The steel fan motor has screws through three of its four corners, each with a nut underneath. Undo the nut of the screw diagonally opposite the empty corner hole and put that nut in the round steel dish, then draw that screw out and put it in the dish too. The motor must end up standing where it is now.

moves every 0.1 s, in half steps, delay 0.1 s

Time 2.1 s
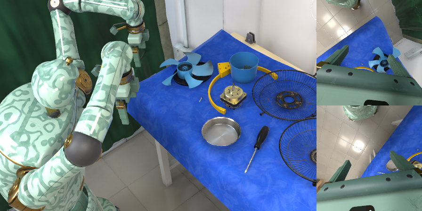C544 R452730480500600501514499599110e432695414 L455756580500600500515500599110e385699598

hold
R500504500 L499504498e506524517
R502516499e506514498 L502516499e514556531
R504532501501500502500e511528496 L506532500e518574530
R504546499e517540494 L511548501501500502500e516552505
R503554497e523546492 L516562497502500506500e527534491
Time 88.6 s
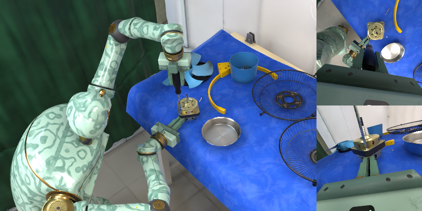C544 R492807538566501575575500434006e466799426 L490758537500600500598500479029e440726584

L499504498500390500500
L500504500498390501500
L498502501500390500500
L497504499499390498500e504508505
L499504498500396500500
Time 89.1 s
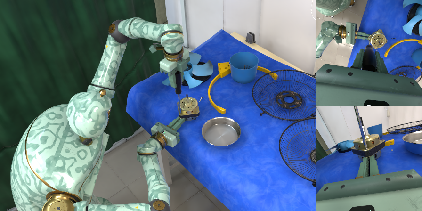C544 R492807538566501575575500434006e466799426 L490758536500600501561499579029e439726584

L500504500498434501500
hold
L498504501500496500500
hold
R500496500502500499510 L500504500500506500500
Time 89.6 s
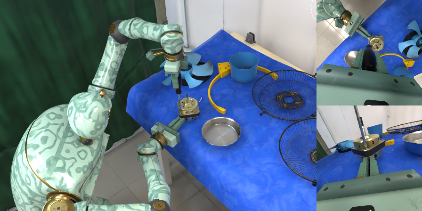C544 R492807538566501575575500434006e466800426 L490758536500600501526499596029e440726584

R500496500502500499507 L500504500498544501500
L498504501498586501500e502504506
L498504501500606500500
L498504501500610500500
L500504500498610501500e503506503
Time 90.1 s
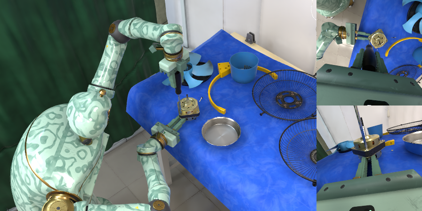C544 R492807538566500576576500434013e466800426 L490758536501600500578499562029e440726584

L501504502498610501500
R498498501 L501504502500610500500
L500502500500610500500e503502501
L500502500500610500500
L500504500498610501500
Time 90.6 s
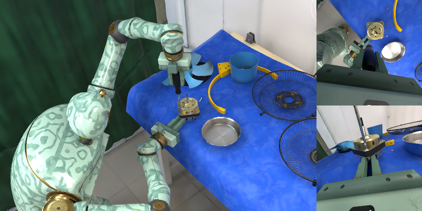C544 R492807538566500575575500434013e466800426 L490758537500600500594500466029e439726584

L500504500498610501500e503504503
L500502500500610500500
L500504500500610500500
L499504498498610501500e503504501
L499502498498610501500
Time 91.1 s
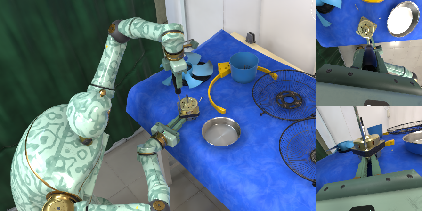C544 R492807538566500575575500434013e466800426 L490759537500600500520500402029e439726584

L499502498498610501500
L497502499500610500500e501502504
L497504499500610500500
L500504500498612501500
L499504498498610501500
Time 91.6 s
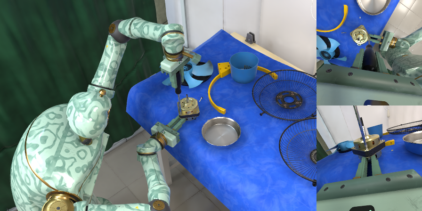C544 R492807538566500575575500434013e466800426 L490759536500600500427500432029e440725583

L499502498500610500500e503504501
L497502499500610500500
L498504501498610501500
L498502501498610501500e501504504
L498502501500610500500
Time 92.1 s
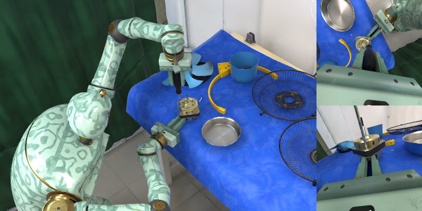C544 R492807538566500575575500434013e466800426 L490758536500600500404500526029e439725583

L498504501500610500500
L497504499500610500500e501504504
R500498500500500500487 L498504501500596500500
L500504500499520503500
L500502500498438501500
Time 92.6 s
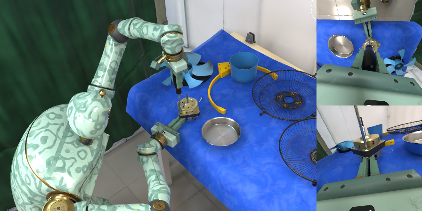C544 R492807538566500575575500434007e466800426 L490759536500600501461500592029e439725583

L500504500500398500500e505504503
L500504500500392500500
L500504500500390500500
L500504500500390500500e503506503
L500504500500390500500
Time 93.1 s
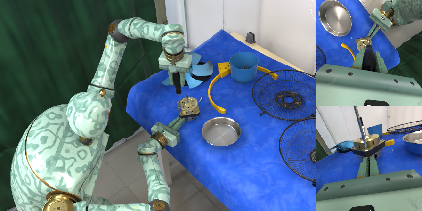C544 R492807538566500575575500434006e466800426 L490758536500600501403499523029e439725583

L501504502500390500500
L498502501499390498500e502506506
L498504501499390498500
L501504502500390500500
L500502500500390500500
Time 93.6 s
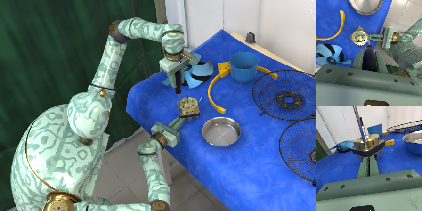C544 R492807538566501575575500434006e466800426 L490759536500600500429500429029e440726583

L498504501500390500500e503506508
L498504501500390500500
L498504501500390500500
L498504501500390500500e502508506
L498504501500390500500
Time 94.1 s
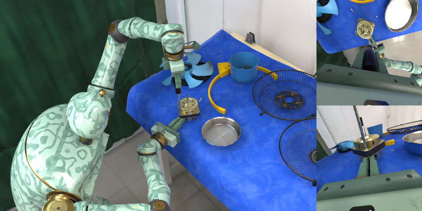C544 R492807538566500575575500434006e466800426 L490758537500600500523500403029e439725583

L498504501500390500500
L497502499500390500500
L497504499500388500500e504506507
L498504501500388500500
L498504501500390500500
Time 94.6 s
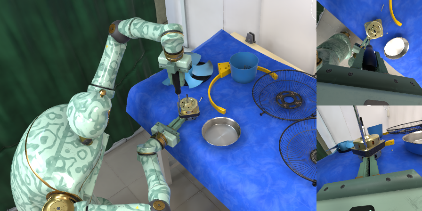C544 R492807538566501575575500434006e466800426 L490758537500600500592500460029e439726584

L497504499500390500500
L499504498500390500500e504508505
L497504499500390500500
L500504500498390501500
L499504498500390500500
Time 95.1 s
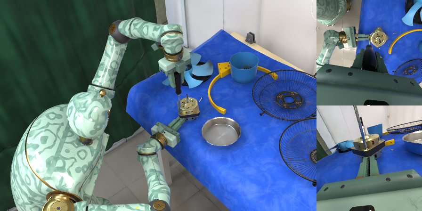C544 R492807538566501575575500434006e466800426 L490759536500600501576499565029e440726584

L499504498500398500500e506508504
L497504499499434498500
hold
L500502500498496501500
L500504500
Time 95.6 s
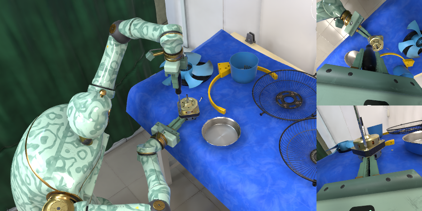C544 R492807538566501575575500434006e466800426 L490758536501600501526499596029e440726584

R500498500499500498510 L500504500498506501500
R498496501499500498507 L498504501498544501500
L498504501498586501500
R497498499502500499500 L498504501500606500500
L500504500500610500500e502506506
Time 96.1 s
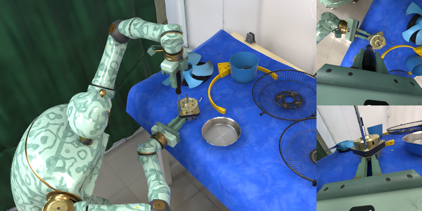C544 R492807538566500575575500434013e466799426 L490759536500600500564499577029e440726584

R500498500 L500502500498610501500
L501504502498610501500
L498502501500610500500
L500502500500610500500e503504503
L500502500500610500500
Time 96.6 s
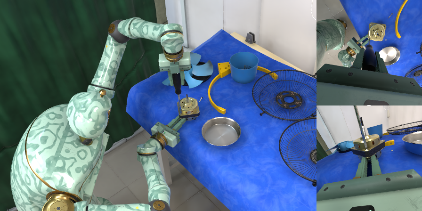C544 R492807538566500575575500434013e466800426 L490758537501600500599499486029e439726584

L501504502498610501500
L500504500498610501500
L500502500500610500500e503504501
L499502498500610500500
L500504500498610501500
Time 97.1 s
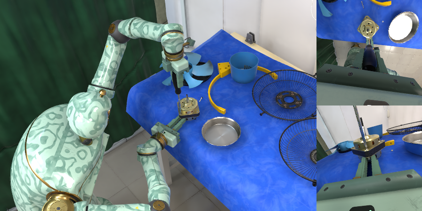C544 R492807538566500575575500434013e466800426 L490758537500600500549500413029e439726584

L500502500498610501500
L499502498500612500500e505504503
L499504498500610500500
L499504498498610501500
L497502499498610501500
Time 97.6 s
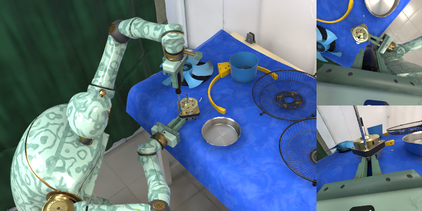C544 R492807538566500575575500434013e466800426 L490759536500600500443500418029e440726584

L497502499500610500500e501504502
L497504499498610501500
L500504500498610501500
L498502501500610500500
L497502499500610500500e503504503
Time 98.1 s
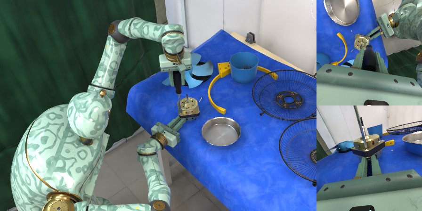C544 R492807538566500575575500434013e466800426 L490759536500600500400500506029e439725583

L497504499498610501500
L498504501498610501500
L498502501500610500500
R498498501500500500487 L498502501500596500500e503504503
L500504500500520500500
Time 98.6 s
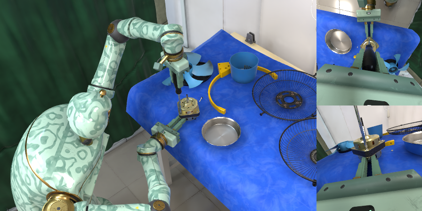C544 R492807538566500575575500434013e466800426 L490758536500600501452500588029e439725583

L500504500500438500500
L500502500500400500500
L500504500500390500500e505504503
L500504500500390500500
R499498498 L500504500500390500500
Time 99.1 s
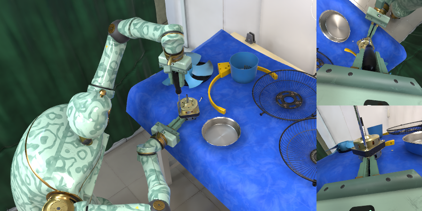C544 R492807538566500575575500434006e466800426 L490758536500600501414499552029e439725583

L500502500499390498500e504506505
L501502502499390498500
L501504502500390500500
R498498501 L500504500500390500500
L500504500500390500500e502506506
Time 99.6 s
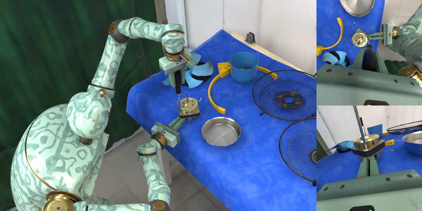C544 R492807538566500575575500434006e466800426 L490759536499600500416500445029e439725583

L498504501500390500500
L498504501499390498500
L498502501499390498500e502506506
L498504501500390500500
L501504502498390501500
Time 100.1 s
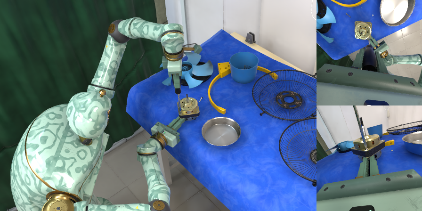C544 R492807538566500575575500434006e466800426 L490758537500600500503500400029e439726584

L498502501500390500500e502506506
L498504501500388500500
L497504499500390500500
L497504499500390500500
L497504499500390500500e504506505
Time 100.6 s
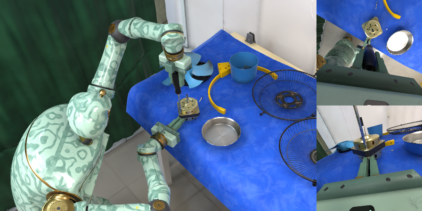C544 R492807538566500575575500434006e466800426 L490758537500600500587500450029e439726584

L498504501500390500500
L500504500500390500500
L497504499500390500500e503506503
L497504499500390500500
L499504498500390500500
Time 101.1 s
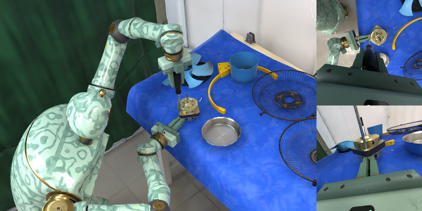C544 R492807538566500575575500434006e466800426 L490758536500600501592499539029e440726584

L499502498500388500500e503504503
L499504498499396498500
L500504500497436499500
L500504500498476501500
hold
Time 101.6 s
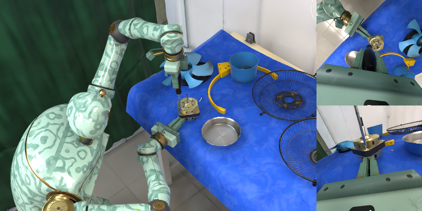C544 R492807538566500575575500434006e466800426 L490758536500600501527499596029e440726584

hold
L498496501
L498492501498506501500
L498492501498544501500
L498494501499582498500e500500500
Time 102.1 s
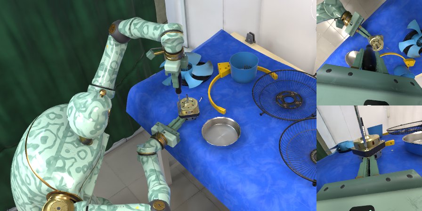C544 R492807538566500575575500434006e466800426 L490758536500600500532500595029e440726584

L498496501499600498500
L498498501500604500500
L498498501502604499500e500500500
L498498501502604499500
L500498500500604500500
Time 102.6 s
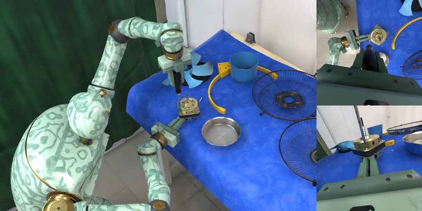C544 R492807538566500575575500434006e466800426 L490757537500600500595500530029e439726584

L500498500500604500500
L498498501500604500500e501502502
L498498501500604500500
L500498500498604501500
L499498498498604501500
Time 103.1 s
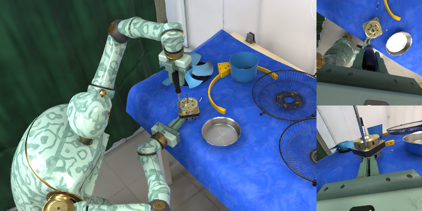C544 R492807538566500575575500434006e466800426 L490758537500600500584500445029e439725584

L499498498499604498500e503502501
L500498500499604498500
L498498501500604500500
L497496499500604500500e501500497
L499498498500604500500
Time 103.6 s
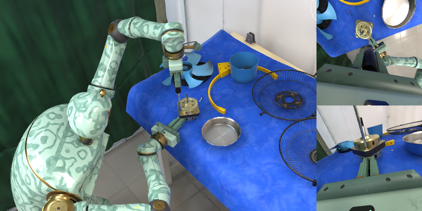C544 R492807538566500575575500434006e466800426 L490757537500600500491500400029e439725583

L500500500500604500500
L497498499500604500500
L497496499498604501500e503502501
L497498499498604501500
L498498501500604500500
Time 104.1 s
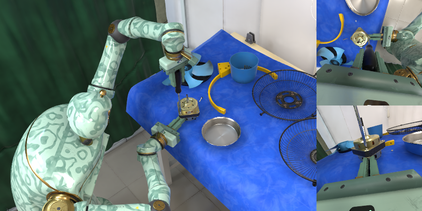C544 R492807538566500575575500434006e466800426 L491757536499600500412499452029e439725583

L497496499500604500500
L497498499500598500500e503502501
L497502499500562500500
L498504501
L497504499
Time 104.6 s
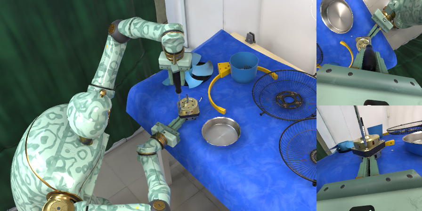C544 R492807538566500575575500434006e466800426 L490758536499600501403499525029e439725583

L498506501500492500500
L500504500500456500500
L500504500500414500500
L500504500500392500500e502506506
L498504501499388498500
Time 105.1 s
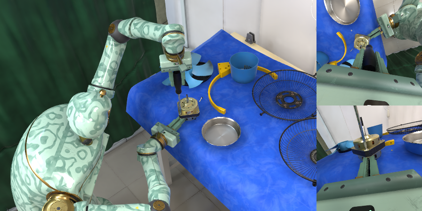C544 R492807538566500575575500434006e466800426 L490758536499600501400499494029e439725583

L499504503499388498500
L501504502500388500500e502506506
L500504500500386500500
L500504500500386500500
L498504501500388500500e500506506
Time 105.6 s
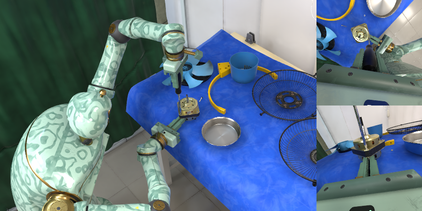C544 R492807538566500575575500434006e466800426 L490758536499600500465500406029e440725583

L498504501499388498500
L498504501500388500500
L498504501500388500500e502506506
L498504501500388500500
L498504501500388500500
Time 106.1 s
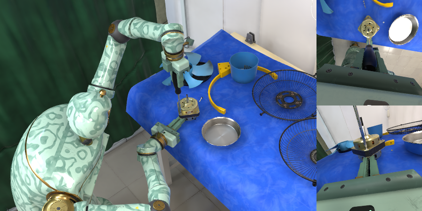C544 R492807538566500575575500434006e466800426 L490758537500600500562500422029e439726584

L497504499500388500500e502506506
L497504499500388500500
L498504501500388500500
L497504499500388500500e504506505
L497504499500386500500
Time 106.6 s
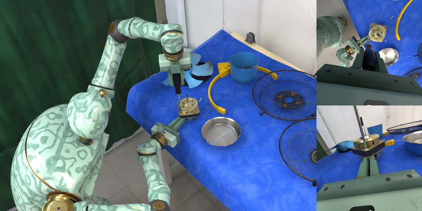C544 R492807538566500575575500434006e466800426 L490758537500600500599500514029e439726584

L499504498500394500500
L500504500500434500500
hold
L498504501498494501500
hold
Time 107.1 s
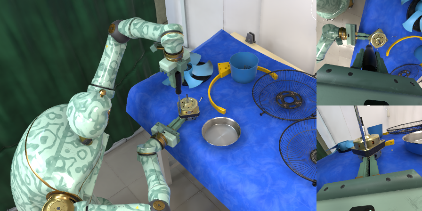C544 R492807538566500575575500434006e466800426 L490758536500600500574500568029e439726584

hold
L497504499500500500500
R500498500
R500500500
L500504500
R498502501
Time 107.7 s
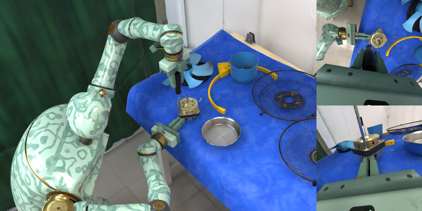C544 R492808538566500575575500434006e466800426 L490759536500600501573499568029e439726584

hold
hold
hold
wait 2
R500502500
hold
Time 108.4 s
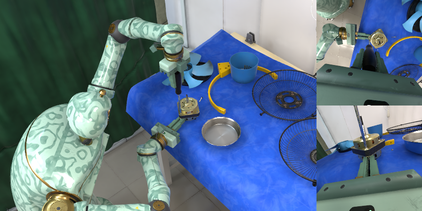C544 R492808538566500575575500434006e466800426 L490759536500600501573500568029e439726584

hold
hold
R491498490 L498502501
R483498480 L500498500
R477498474 L499496498
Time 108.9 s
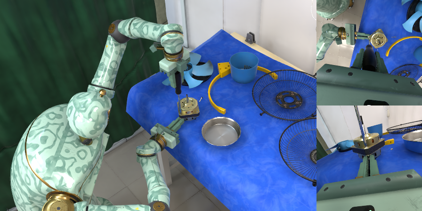C544 R491808537566500575575500434006e466801426 L490759537500600500573500568029e439726584

R474498471 L497492499
R472494467 L496480499
R475488464 L498470501
R483480461 L500460500
R494472462498500501500e505476465 L498456501500506500500
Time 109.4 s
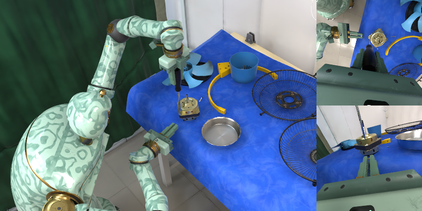C544 R484807528566500576576500434006e466803418 L490754536500600500573500568029e438724582

R508468461492504509500e510456467 L498470501499538498500e496490489
R520468464487508517500 L498488501499570498500e501500497
R529470467482508521500 L501498502500586500500e502500499
R532470470480508521500 L500498500500588500500
R532470470482508521500 L497498499500588500500
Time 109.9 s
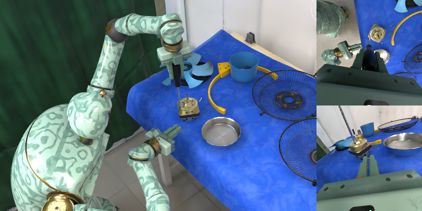C544 R489798518568516571572502431006e468791410 L490749537500600500597500522029e437721579

R534472470482508521500 L498500501500590500500
R539476472482510521500 L500500500500590500500e501502502
R541480476480510521500 L498498501499588498500
R547486484480508521500 L498498501499588498500
R554494491482508521500 L498496501500590500500
